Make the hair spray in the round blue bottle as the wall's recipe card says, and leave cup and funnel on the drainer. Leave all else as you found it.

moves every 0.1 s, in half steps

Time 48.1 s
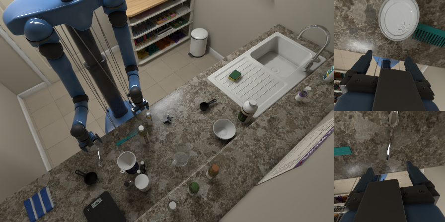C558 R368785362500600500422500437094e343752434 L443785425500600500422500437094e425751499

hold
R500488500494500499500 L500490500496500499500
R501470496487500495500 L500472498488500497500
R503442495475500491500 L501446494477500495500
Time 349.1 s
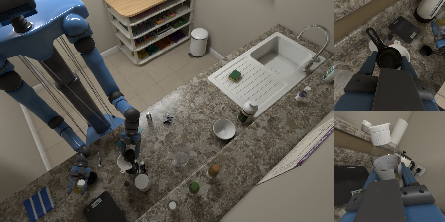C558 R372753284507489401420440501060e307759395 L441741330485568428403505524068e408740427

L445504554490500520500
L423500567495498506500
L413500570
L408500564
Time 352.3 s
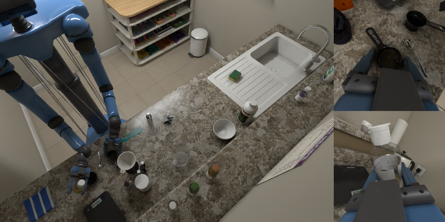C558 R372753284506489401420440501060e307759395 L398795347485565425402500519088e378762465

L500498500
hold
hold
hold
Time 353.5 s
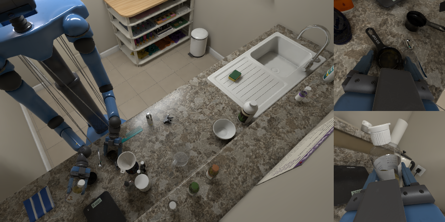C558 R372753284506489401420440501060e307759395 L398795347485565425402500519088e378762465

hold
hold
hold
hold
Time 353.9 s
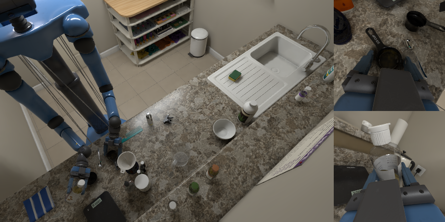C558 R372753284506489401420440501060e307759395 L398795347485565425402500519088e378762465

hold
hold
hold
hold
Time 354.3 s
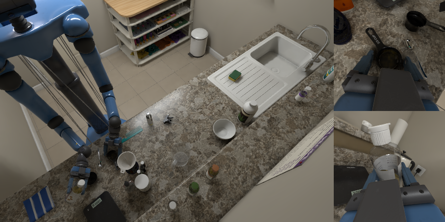C558 R372753284506489401420440501060e307759395 L398795347485565425402500519088e378762465

L502488511
R502498504 L503474522
R510496520503492500500 L507456538
R525496541508482499500 L516442546498500499500
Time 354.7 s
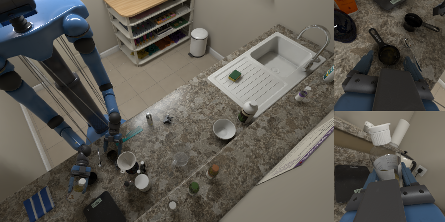C558 R374753287511491401420440497060e306760396 L400788353485565425402500519088e377762468

R542496568512470497500 L532430534496494499500
R554496592515462496500 L551422512496488499500
R560494601518456496500 L565420496494486501500
R564494602520454497500 L573420485493484500500
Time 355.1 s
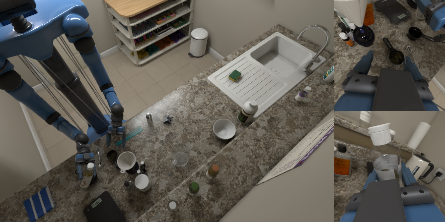C558 R385752307539504408424445465060e298762404 L411771355492561422401500511088e378762467

R564496605520454497500 L576418481493482500500
R563496603518456496500 L576418484493482500500
R566496603519454494500 L575416486491482498500
R570500601519454494500 L575416486491482498500
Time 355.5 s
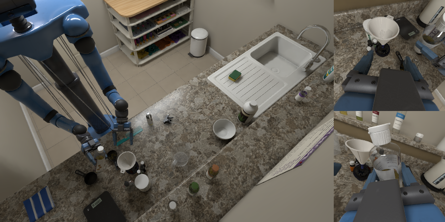C558 R398752327564514425437454438060e292763409 L426755351502557418400501499088e386760458

R575502597519452494500 L576416484493482500500
R580506591521452495500 L576418484493484500500
R585510583521452495500 L575420486493484500500
R592514578521452495500 L572424486493482500500
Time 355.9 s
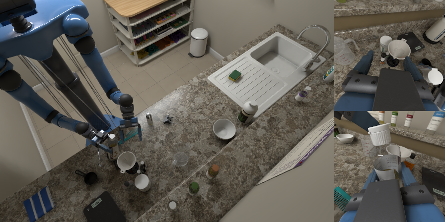C558 R418754349589520459466470411060e295762408 L445735348514552416401501484088e397755447

R595518573521452495500 L554440488493486500500
R598520570521450495500 L535458493496492499500
R597520567521450495500 L517478497498496499500
R597518567522452497500
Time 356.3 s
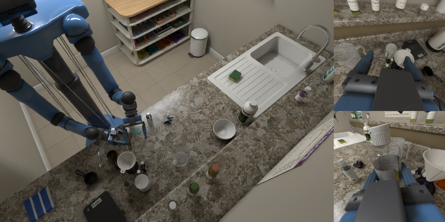C558 R439759364598520497500487401060e308760401 L452727346519550415402500479088e402751442

R596518566522452497500 L499500502
R588520562520454497500
R564528545514466498500
R537536525508480499500
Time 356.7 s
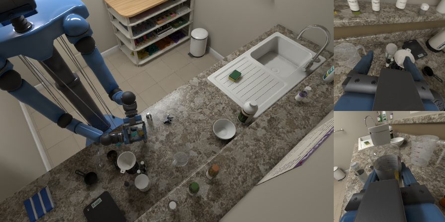C558 R456765376595516528528499404060e326752393 L452727346519550415402500479088e402751442

R513536509
R500530503
R497520500
R500510500
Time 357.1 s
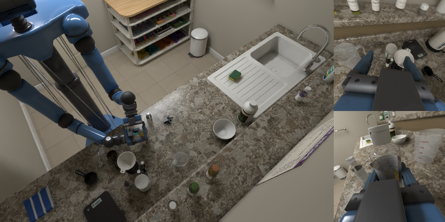C558 R457771377594516530530500405060e329751392 L452727346519550415402501479088e402751442

R500504500
hold
hold
hold
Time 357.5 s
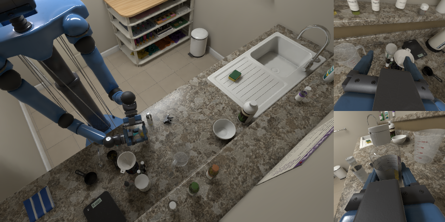C558 R457771377594515530530500405060e329750392 L452727346519550415402501479088e402751442

hold
R500502500502498501500
hold
R500498500499502502500
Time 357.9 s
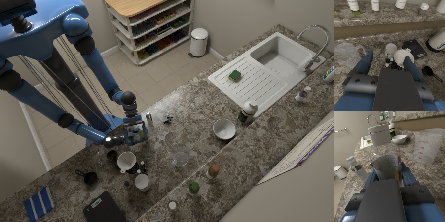C558 R457771376594515530530500405060e330750392 L452727346519550415402501479088e402751442

hold
R500500500500500500500
hold
R500500500500500500528
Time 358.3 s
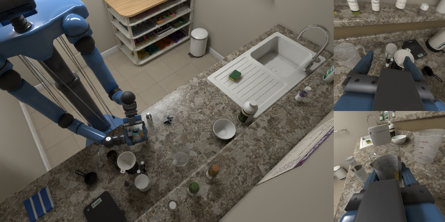C558 R457771376594515529530500405060e329751392 L452727346519550415402501479088e402751442

hold
hold
hold
hold
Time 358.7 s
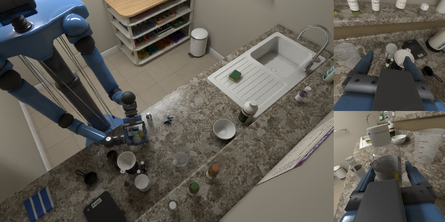C558 R457771376594516529530500405088e329751392 L452727346519550415402501479088e402751442

hold
hold
hold
R487500498501498498500
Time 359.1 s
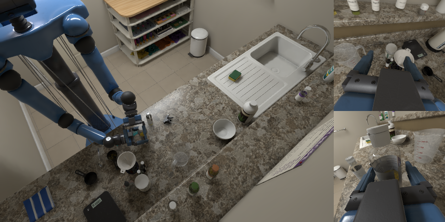C558 R457771376594515530530500405088e329751392 L452727346519550415402501479088e402751442

R470498493
R447496484
R431492476500500500460
R421490469500502503460
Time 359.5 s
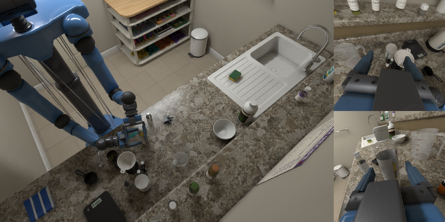C558 R444770372594515530530500405088e321755393 L452727346519550415402500479088e402751442

R418490462500504503460
R418492449499508504500
R417492441500510507468
R417492437500512507500
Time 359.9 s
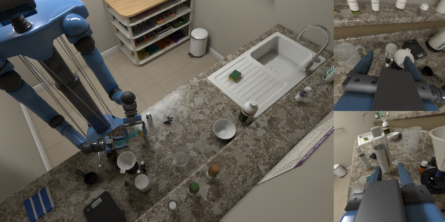C558 R426768361595520524524501403048e308759396 L452727346519550415402500479088e402751442

R417492437500512507500
R416490435500512507500
R417490434500512507500
R421492435501512508500
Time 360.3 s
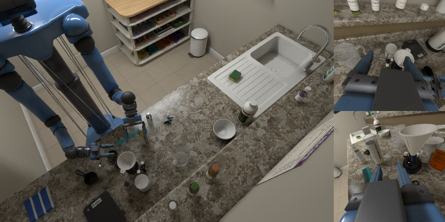C558 R407766346596525515515502401044e300761398 L452727346519550415402501479088e402751442

R430492436501514508500
R449492435500514507500
R470492433498514509500
R493490432500514510500
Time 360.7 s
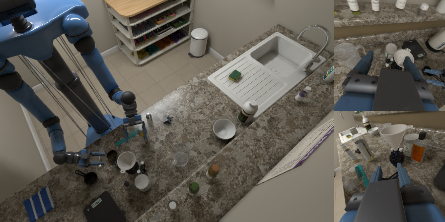C558 R398765334595531506505502400044e298761396 L452727347519550415402501479088e402751442

R511490431500514510500
R534490431500514510500
R553490432500516510500
R567488433499516512500
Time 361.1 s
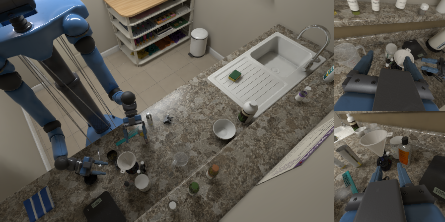C558 R406762317592539495493503400044e306757385 L452727346519550415402501479088e402751442

R574488433499516512500
R579488434498516509500
R573488437498516509500
R556490452498512509500
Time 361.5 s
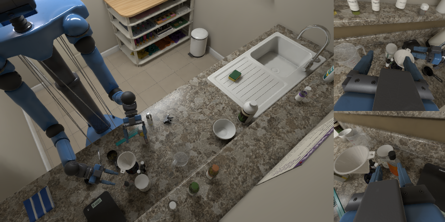C558 R423760303588545484482501402044e319749373 L452727346519550415402501479088e402751442

R537494470499508504500
R516496485500506503500
hold
hold
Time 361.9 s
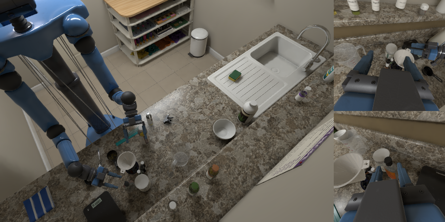C558 R426759300586547482479501402044e323745370 L452727346519550415402501479088e402751442

R500500503
R502500501
hold
R500500500
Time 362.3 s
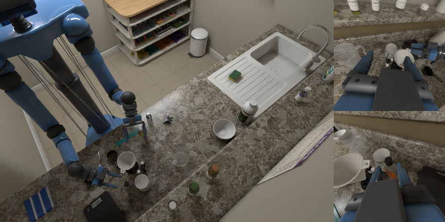C558 R426760300586547482479501402044e323745370 L452727346519550415402501479088e402751442

R500502500
hold
hold
R500498500
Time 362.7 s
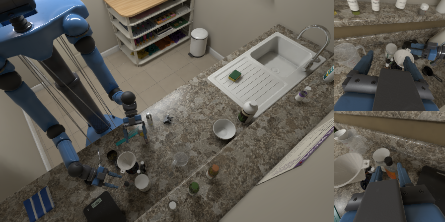C558 R426760300586547482479501402044e324745370 L452727346519550415402501479088e402751442

hold
R508502499
R527510497497500500500
R538516496
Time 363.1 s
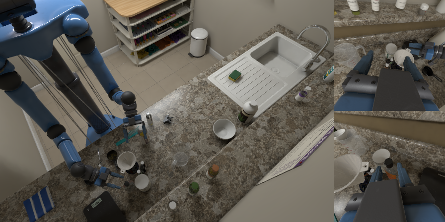C558 R430761299586547481479500402044e325744369 L452727346519550415402501479088e402751442

R538518493
R531516495
R520510497
R508502496
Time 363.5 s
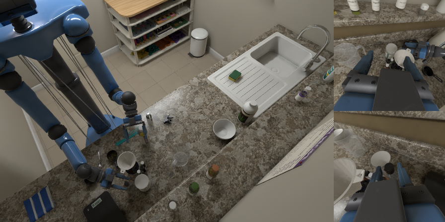C558 R436764298586547481479500402044e330740367 L452727346519550415402500479088e402751442

R501500498
hold
hold
hold
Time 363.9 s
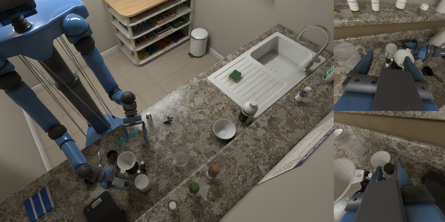C558 R436764298586547481479500402044e330739367 L452727346519550415402501479088e402751442

R500500500500500500494
hold
hold
hold
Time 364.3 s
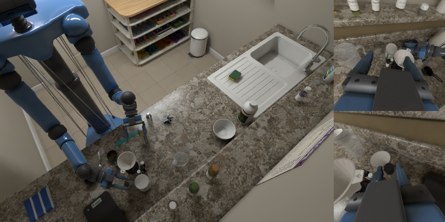C558 R436765298586547481479500402038e330739367 L452727346519550415402501479088e402751442

R499498502500500500494
hold
R500500500500500500494
hold
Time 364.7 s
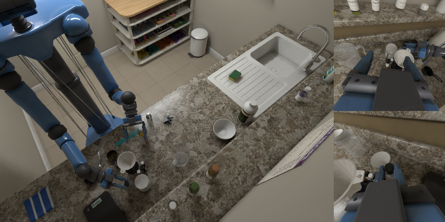C558 R436764298586547481479499402027e330739367 L452727346519550415402501479088e402751442

R499502502500500500494
hold
R500502500502500501494
hold
